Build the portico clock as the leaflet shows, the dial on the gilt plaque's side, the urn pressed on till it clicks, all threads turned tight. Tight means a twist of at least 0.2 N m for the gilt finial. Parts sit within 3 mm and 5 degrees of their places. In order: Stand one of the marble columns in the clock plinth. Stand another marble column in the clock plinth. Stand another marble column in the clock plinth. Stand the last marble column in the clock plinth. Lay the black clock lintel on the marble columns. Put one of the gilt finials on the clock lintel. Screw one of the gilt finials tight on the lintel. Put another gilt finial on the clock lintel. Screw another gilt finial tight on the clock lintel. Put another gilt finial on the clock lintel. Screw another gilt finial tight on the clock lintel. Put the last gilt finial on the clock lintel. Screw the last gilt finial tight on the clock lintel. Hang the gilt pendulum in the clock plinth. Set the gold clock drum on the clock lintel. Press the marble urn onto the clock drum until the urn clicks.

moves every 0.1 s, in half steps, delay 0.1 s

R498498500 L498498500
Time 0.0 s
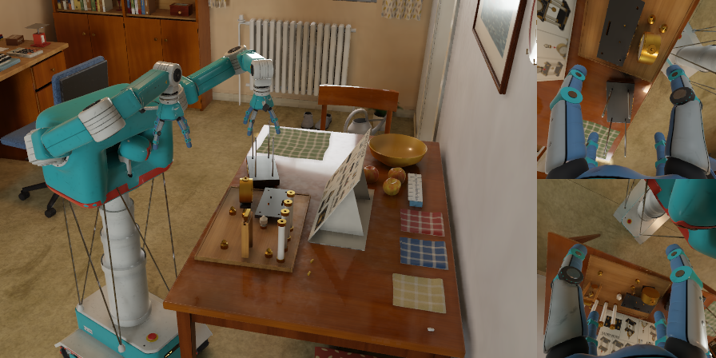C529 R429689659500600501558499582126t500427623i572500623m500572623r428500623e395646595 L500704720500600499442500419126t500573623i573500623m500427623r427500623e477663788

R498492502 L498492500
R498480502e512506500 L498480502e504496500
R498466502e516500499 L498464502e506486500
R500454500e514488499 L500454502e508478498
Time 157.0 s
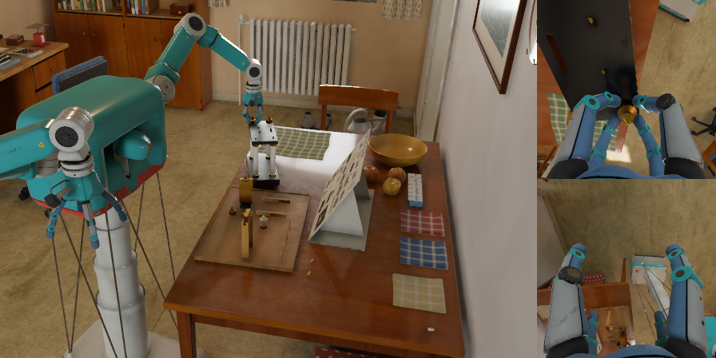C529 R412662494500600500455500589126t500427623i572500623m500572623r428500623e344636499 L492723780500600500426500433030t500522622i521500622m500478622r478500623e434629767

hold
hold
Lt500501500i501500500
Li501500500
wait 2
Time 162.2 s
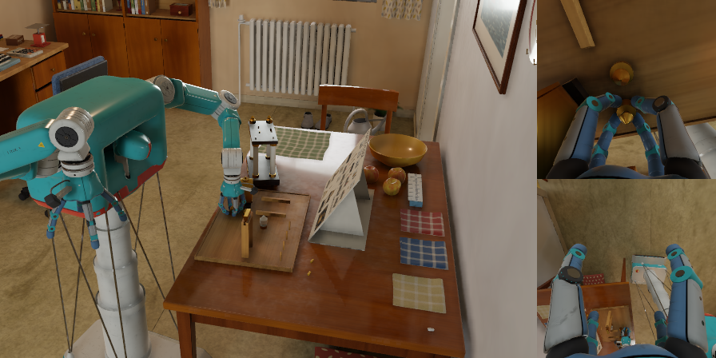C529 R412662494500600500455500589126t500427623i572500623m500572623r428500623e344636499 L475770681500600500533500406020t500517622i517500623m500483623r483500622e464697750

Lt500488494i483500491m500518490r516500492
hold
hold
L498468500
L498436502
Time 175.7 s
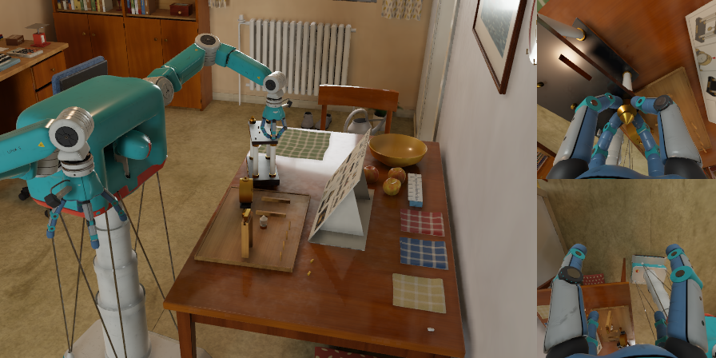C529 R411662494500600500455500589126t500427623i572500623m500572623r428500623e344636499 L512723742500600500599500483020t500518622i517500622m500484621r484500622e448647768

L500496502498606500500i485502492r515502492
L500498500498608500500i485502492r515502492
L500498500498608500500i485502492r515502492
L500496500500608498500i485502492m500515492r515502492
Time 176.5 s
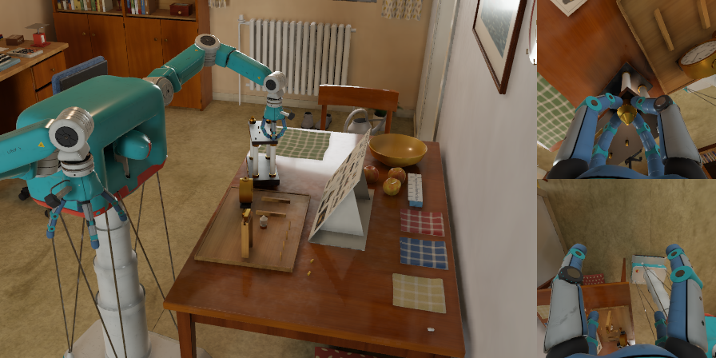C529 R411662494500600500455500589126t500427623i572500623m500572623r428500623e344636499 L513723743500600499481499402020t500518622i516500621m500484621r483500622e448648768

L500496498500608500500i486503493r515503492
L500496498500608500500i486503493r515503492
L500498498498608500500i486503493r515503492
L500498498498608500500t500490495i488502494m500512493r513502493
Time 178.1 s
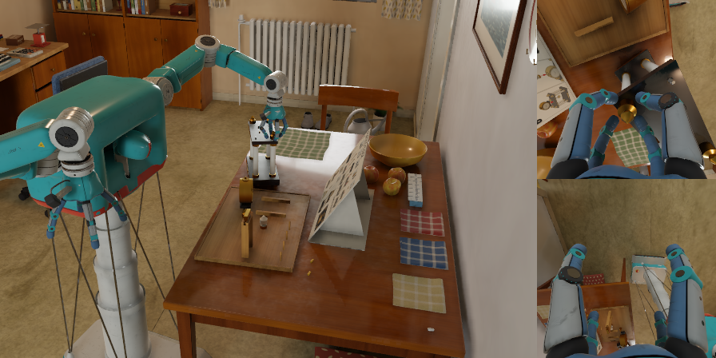C529 R411662494500600500455500589126t500427623i572500623m500572623r428500623e344636499 L513722742499600500412499453037t500526623i525500623m500475623r474500623e448649768

L498496500502384498500
L498496500502384498500i501500500
L498496500500384500500
L498496502500384500500
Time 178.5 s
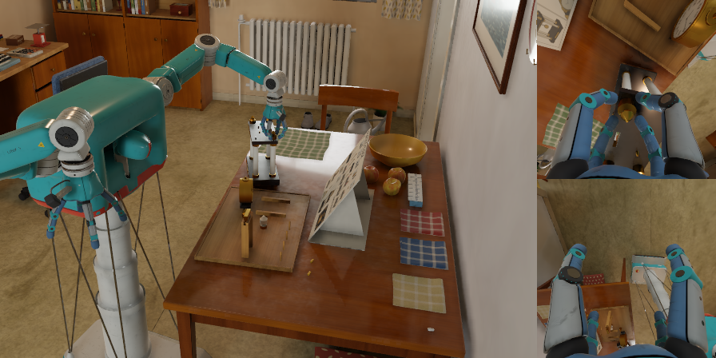C529 R411662494500600500455500589126t500427623i572500623m500572623r428500623e344636499 L513721742500600500478500403038t500526623i525500623m500475623r474500623e448648768

L498498502502384500500
L498498500502384500500
L500498498500384498500
L500498500500384498500
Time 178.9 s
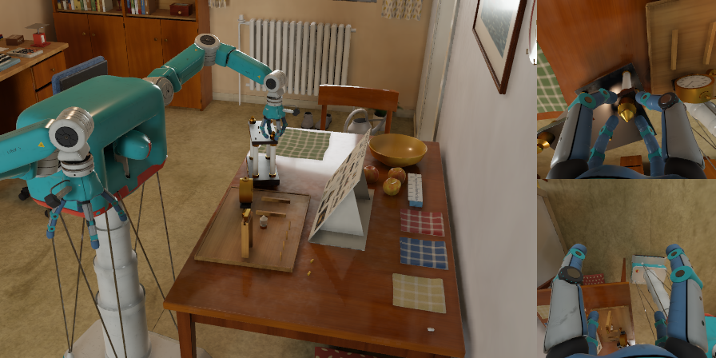C529 R412662494500600500455500589126t500427623i572500623m500572623r428500623e344636499 L513722742500600500559500419038t500526623i526500623m500475623r474500623e448647768

L498498500500384500500
L498496500502384500500
L500496500502384500500
L500498502500384500500
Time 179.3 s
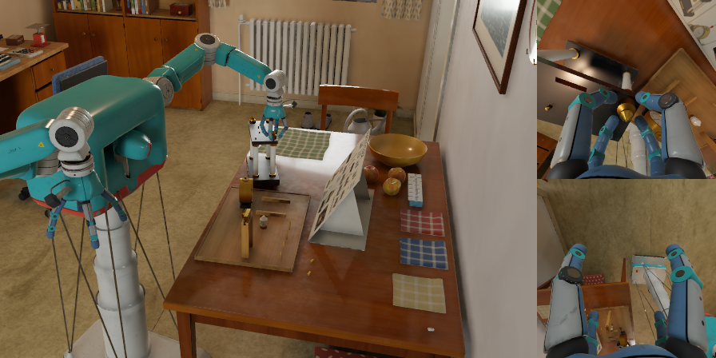C529 R412662494500600500455500589126t500427623i572500623m500572623r428500623e344636499 L513721742500600500600500492038t500526623i526500623m500475623r474500623e448647768

L498500502500384500500
L498498500502384500500
L500496500502384500500
L500498500500384500500
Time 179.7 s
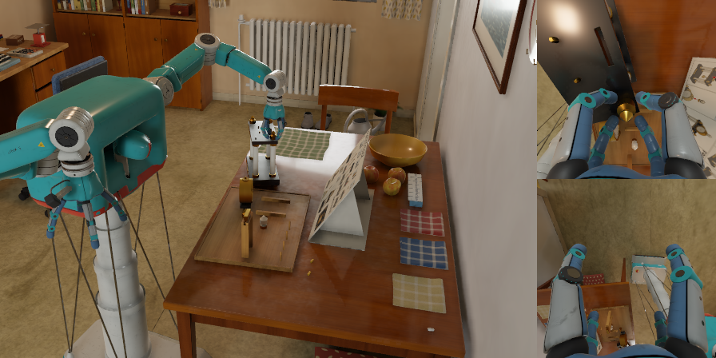C529 R412662494500600500455500589126t500427623i572500623m500572623r428500623e344636499 L513721742500600500571500571038t500526623i526500623m500475623r474500623e448647768

L498498500500384500500
L498498500502384500500
L500498500502384500500
L500500500500382500500t500493500i494500500m500506500r507500500
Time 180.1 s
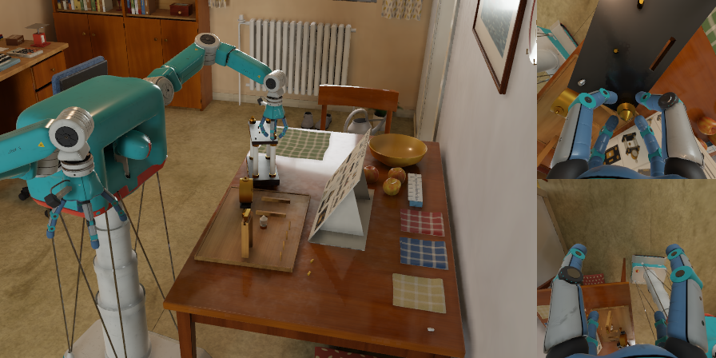C529 R411662494500600500455500589126t500427623i572500623m500572623r428500623e344636499 L513722742500600500493500600038t500526623i526500623m500475623r474500623e448647768

L498502502500382500500t500487500i489500500m500512500r512500500
L498504502502402500500i489500500r512500500
L500502500502446500500t500496498i495500498m500505498r506500498
Lt500493495i490500494m500511494r510500494
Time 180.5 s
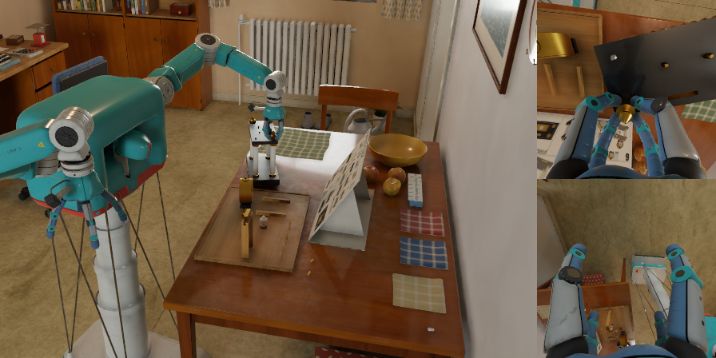C529 R411662494500600500455500589126t500427623i572500623m500572623r428500623e344636499 L512722743500600500432499574021t500517624i518500624m500482624r483500624e448648768

Lt500488492i483500490m500517490r516500490
Lt500490495i487500494m500513494r512500494
L498496500500516498500t500492496i489500495m500511495r510500495
L500496500498558498500
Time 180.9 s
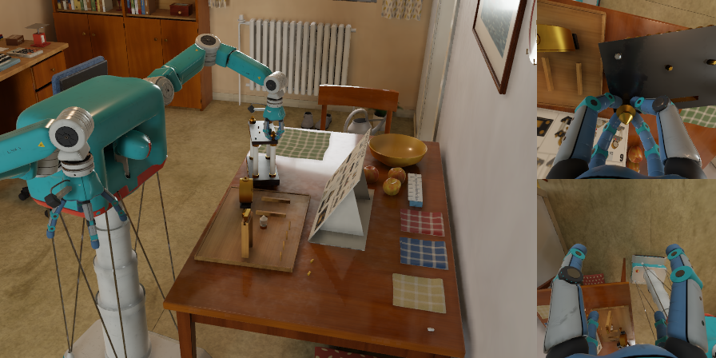C529 R412662494500600500455500589126t500427623i572500623m500572623r428500623e344636499 L512723743500600500435500576019t500516622i517500622m500483622r484500622e448647768

L500496500498592500500
L500496500500606500500
L500496500500608500500
L500496500500608500500
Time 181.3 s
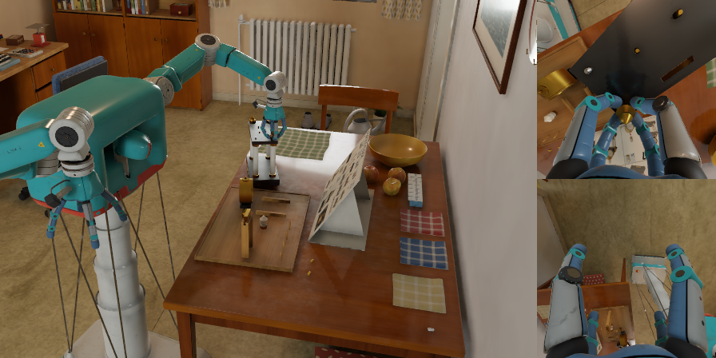C529 R412662494500600500455500589126t500427623i572500623m500572623r428500623e344636499 L513723742500600500503500600020t500516622i517500622m500483622r484500622e448648768

L500496500500608500500
L500496500500608500500
L500496500500608500500
L500496500498608500500
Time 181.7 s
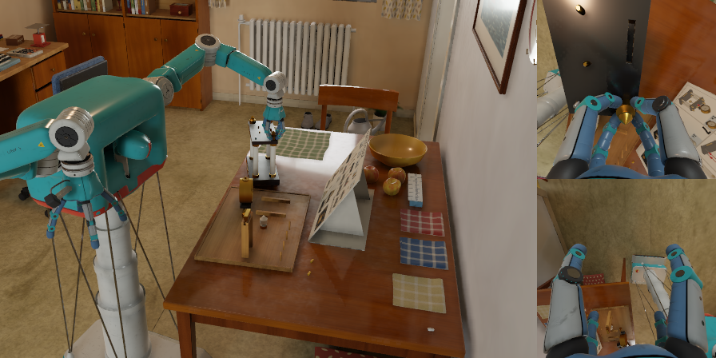C529 R412662494500600500455500589126t500427623i572500623m500572623r428500623e344636499 L513723742500600500573500568020t500516622i517500622m500483622r484500622e448648768

L498496500498608500500t500491496i487501494m500514493r512501494
L498496500500608500500m500513493r511501495
L500496500500608500500t500492496i489501495m500512494r510501495
L500496500500608500500i489501495r510501495
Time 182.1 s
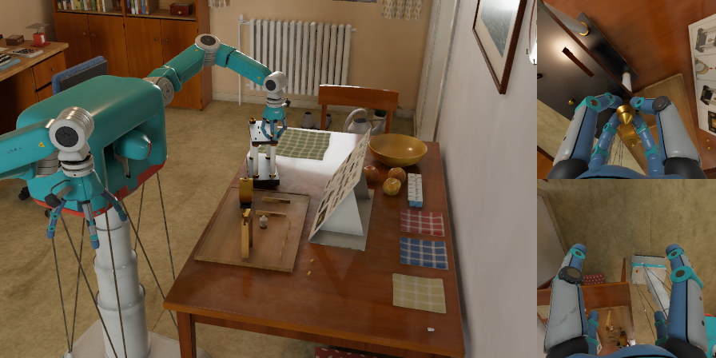C529 R412662494500600500455500589126t500427623i572500623m500572623r428500623e344636499 L513723742500600500600500495019t500516622i517500622m500483622r484500622e448648768

L498496500500608500500t500491496i488501495m500513494r511501495
L498496500500608500500t500492496i489501495r510501495
L500496500498610500500i489501495m500512494r510501495
L500496500498610500500i489501495r510501495
